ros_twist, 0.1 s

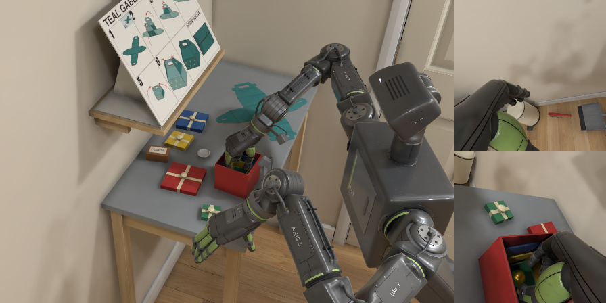R 357 -309 911, 1 -3 -100, 97 25 0, 16, tips 15 25 124, 15 69 125, 7 43 71, -10 40 61, -22 39 56. L 453 168 1114, 0 0 -100, -100 0 0, 96, tips 15 12 123, 21 -106 124, 4 -106 125, -13 -107 122, -28 -104 102. Base. Camera 573 978 2086, -11 -75 -65, -99 10 5

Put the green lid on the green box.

right_twist: {linear: {x: 0.000, y: 0.000, z: 0.000}, angular: {x: 0.00, y: 0.00, z: 0.00}}
right_gripper: {position: 0.017}
right_thumb: {thumb_x: 0.000, thumb_y: 0.000, thumb_z: 0.000}
right_index: {index_x: 0.000, index_y: 0.000, index_z: 0.000}
right_middle: {middle_x: -0.010, middle_y: -0.005, middle_z: 0.012}
right_ring: {ring_x: 0.000, ring_y: 0.000, ring_z: 0.000}
right_little: {little_x: -0.003, little_y: -0.004, little_z: 0.012}
left_twist: {linear: {x: 0.000, y: 0.000, z: 0.000}, angular: {x: 0.00, y: 0.00, z: 0.00}}
left_gripper: {position: 0.096}
left_thumb: {thumb_x: 0.000, thumb_y: 0.000, thumb_z: 0.000}
left_index: {index_x: 0.000, index_y: 0.000, index_z: 0.000}
left_middle: {middle_x: 0.000, middle_y: 0.000, middle_z: 0.000}
left_ring: {ring_x: 0.000, ring_y: 0.000, ring_z: 0.000}
left_little: {little_x: 0.000, little_y: 0.000, little_z: 0.000}
cmd_vel: {linear: {x: 0.000, y: 0.000}, angular: {z: 0.00}}
